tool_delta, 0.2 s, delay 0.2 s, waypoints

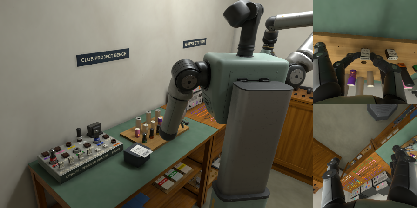R 655 345 1365, 0 100 0, -99 0 -14, 126, tips 0 -75 145, 23 74 147, 0 74 147, -23 74 147. L 144 793 1434, -19 97 18, -65 1 -76, 17, tips 0 19 143, 23 -94 137, 0 -15 145, -23 -94 137. Base. Camera 845, 1 38 92, 100 -4 0

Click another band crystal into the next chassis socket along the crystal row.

R500500500500500500500 L496501486500499501485t500465479i500505504m500549462r500505503 B500500500
